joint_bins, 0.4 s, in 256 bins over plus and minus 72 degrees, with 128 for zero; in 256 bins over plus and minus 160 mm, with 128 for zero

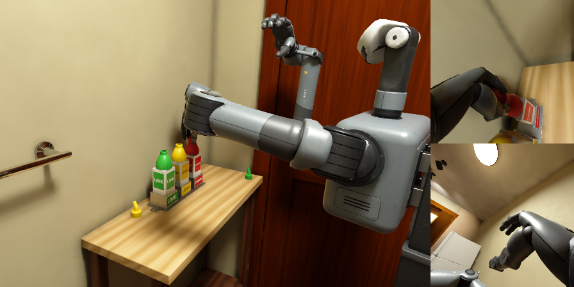R joints 57 8 11 127 93 -68 10, 365 18 573, -18 93 -32, 6 33 94, 68, tips 17 4 124, 27 89 125, 6 89 125, -16 89 121. L joints 93 48 -82 86 82 -50 31, 699 22 203, 4 -1 -100, -84 54 -4, 23, tips 16 -29 123, 25 -67 124, 6 -69 124, -14 -63 121. Torso joints 614. Base. Camera -113 829 521, 63 -73 -28, -75 -66 4

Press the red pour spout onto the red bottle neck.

128 128 128 129 128 128 129 183 128 128 128 128 128 128 128 128 128 128 128 128 127 127 128 127 127 129 128 21 127 127 127 128 127 129 128 126 129 128 128 128 128 128 128 128
